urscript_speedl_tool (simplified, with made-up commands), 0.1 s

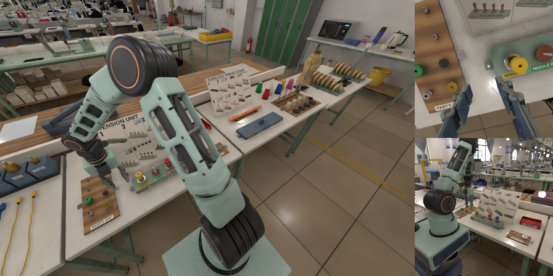R -391 599 318, -1 100 1, 83 1 55, 48. Base. Camera 726, 0 71 70, 100 0 0

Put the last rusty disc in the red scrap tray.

speedl(in_tool([0.031, 0.235, -0.032, 0.00, 0.00, 0.00]), a=5)
rq_move(161)
set_base([0.000, 0.000, 0.00])
